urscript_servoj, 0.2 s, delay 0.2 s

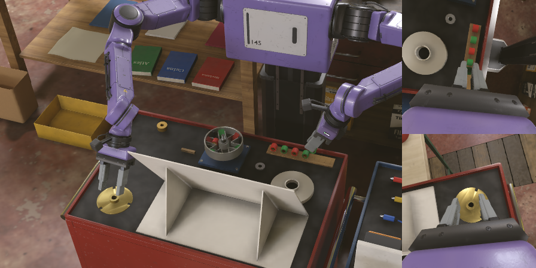R joints 106 38 60 70 72 56 26, 731 -293 55, 56 -4 -83, -7 -100 0, 45. L joints 122 71 56 122 97 74 -71, 425 192 65, -1 -46 -89, -100 2 0, 14. Torso joints 789. Base. Camera 1761 471 1403, -66 -31 -69, -35 93 -8
servoj([1.8517, 0.6676, 1.0491, 1.2257, 1.2529, 0.9792, 0.4568]) # right
rq_move(133) # right
servoj([2.1337, 1.2309, 0.9761, 2.1211, 1.6955, 1.2948, -1.2425]) # left
rq_move(216) # left
set_torso([0.789])
set_base([0.000, 0.000, 0.0000])

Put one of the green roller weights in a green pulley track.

servoj([1.8508, 0.6671, 1.0495, 1.2238, 1.2541, 0.9790, 0.4553]) # right
servoj([2.1546, 0.9689, 1.1187, 2.0240, 1.8385, 1.2714, -1.0768]) # left
rq_move(232) # left
